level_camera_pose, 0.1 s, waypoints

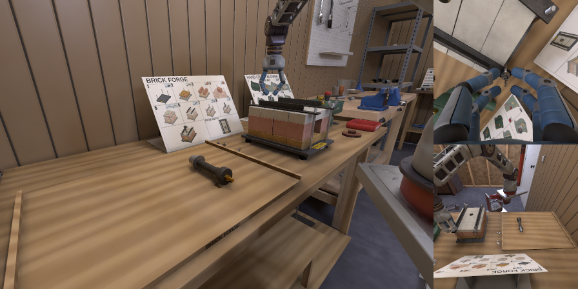R 238 80 909, 0 100 1, -96 0 27, 18, tips 18 -17 147, 18 17 147, -18 16 146, -18 -16 146. Base. Camera 1096, 0 34 94, 100 1 0
R560520477500600501404500527018t500500500i500500500m500500500r500500500 B500500500

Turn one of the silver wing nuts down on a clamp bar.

R560524477500600501404500527008t500506500i500495500m500496501r500504501
